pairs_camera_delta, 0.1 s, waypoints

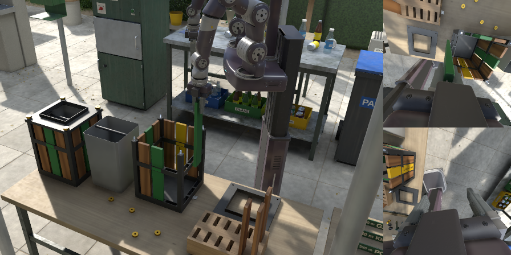R 7 -426 2079, -2 86 52, -1 -52 86, 94. L 31 -80 1632, -1 86 50, -90 -23 37, 20. Base. Camera 1323, 2 -86 -51

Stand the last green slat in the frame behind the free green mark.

R: position x=+0 y=+0 z=+0 rotation rx=-0.1 ry=+0.0 rz=+0.0 | L: position x=-19 y=-23 z=+45 rotation rx=+0.5 ry=-0.1 rz=+0.2 grip=-20 | base forward=+0 left=+0 turn_left=+0.0
